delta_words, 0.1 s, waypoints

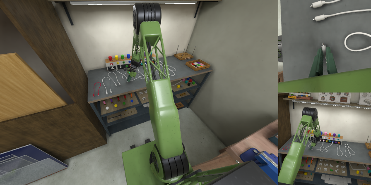R -124 643 813, -39 89 -23, -52 0 85, 11. Base. Camera 648, 0 71 71, 100 0 0

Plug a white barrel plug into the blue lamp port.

R right 2 up 45 away 27 tipaway 3 cw 8 tipright 3 close 11 B500500500
